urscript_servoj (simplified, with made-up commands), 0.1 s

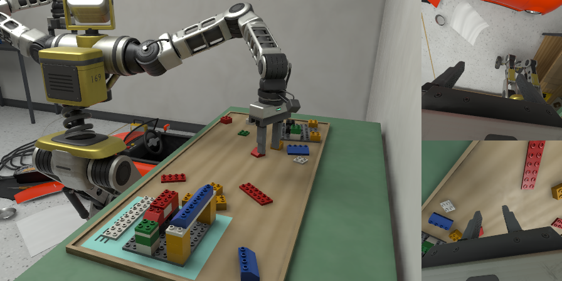R joints 140 58 67 90 65 70 -32, -87 -641 909, 1 0 -100, -89 45 -1, 44. L joints 14 113 12 118 123 -101 31, 288 364 1073, 0 0 -100, 0 -100 0, 110. Torso joints 339. Base. Camera -951 -834 1272, 86 36 -37, 38 -92 0
right: servoj([2.4436, 1.0063, 1.1652, 1.5773, 1.1263, 1.2258, -0.5580])
right: rq_move(152)
left: servoj([0.2459, 1.9752, 0.2113, 2.0593, 2.1506, -1.7679, 0.5412])
left: rq_move(0)
set_torso([0.339])
set_base([0.000, 0.000, 0.0000])

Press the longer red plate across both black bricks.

right: servoj([2.5162, 1.1679, 0.9967, 1.4683, 1.2031, 1.2915, -0.5561])
